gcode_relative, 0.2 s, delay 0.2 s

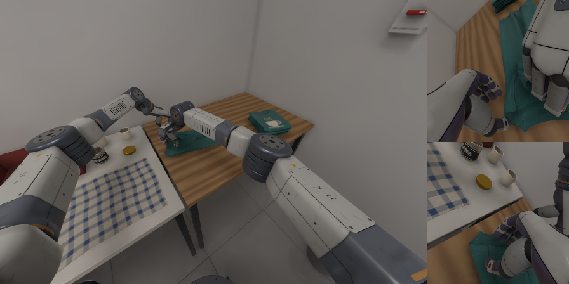R 608 261 64, 5 -2 -100, 38 92 0, 40, tips 15 20 124, 21 74 125, 4 74 125, -12 75 122, -28 77 109. L 731 320 64, 0 -1 -100, -67 75 0, 40, tips 15 -20 125, 21 -74 125, 4 -75 125, -12 -75 122, -28 -77 109. Base. Head 6 42. Camera 133 9 524, 74 8 -67, 10 -99 0

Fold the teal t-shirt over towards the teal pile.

T1 G91 G1 X1.0 Y0.3 Z-9.9 A0.5 B-0.4 C0.0 S39.5
T2 G91 G1 X-0.9 Y-0.5 Z-10.0 A0.0 B-0.5 C-0.1 S39.9
